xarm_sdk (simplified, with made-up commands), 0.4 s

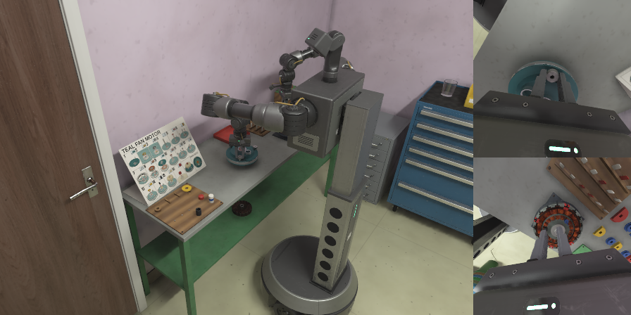R 448 -368 185, 0 1 -100, 73 -68 -1, 19. L 456 76 73, 0 0 -100, 86 52 0, 23. Base. Camera -487 1381 1121, 50 -67 -55, -80 -59 0
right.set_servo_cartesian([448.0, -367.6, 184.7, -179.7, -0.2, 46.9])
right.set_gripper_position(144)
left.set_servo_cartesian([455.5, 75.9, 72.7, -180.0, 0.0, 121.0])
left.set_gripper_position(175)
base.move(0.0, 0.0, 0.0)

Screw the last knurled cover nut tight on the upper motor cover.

right.set_servo_cartesian([448.2, -367.1, 184.6, -179.7, -0.1, 46.9])
left.set_servo_cartesian([456.0, 76.3, 72.5, -179.9, 0.1, 70.1])
left.set_gripper_position(107)
